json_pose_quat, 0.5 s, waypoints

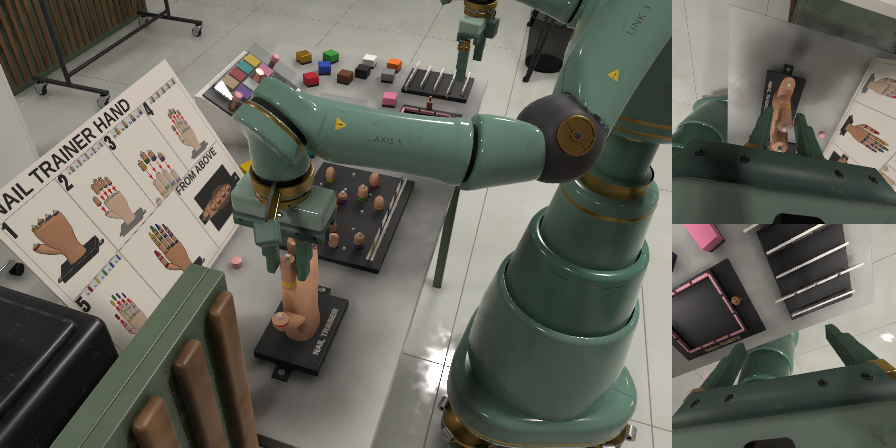R 366 -188 107, 0 0 -100, 0 -100 0, 110. L 338 613 181, 0 0 -100, 99 17 0, 30. Base. Camera 47 1017 693, 36 -65 -67, -87 -49 1
{"right": {"position": [0.366, -0.188, 0.107], "rotation": [0.000, 1.000, 0.000, 0.000], "gripper": 0.110}, "left": {"position": [0.338, 0.613, 0.181], "rotation": [0.002, 0.644, 0.765, -0.001], "gripper": 0.030}, "base": [0.000, 0.000, 0.000]}

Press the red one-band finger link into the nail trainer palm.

{"right": {"position": [0.366, -0.189, 0.107]}, "left": {"position": [0.337, 0.612, 0.216]}}
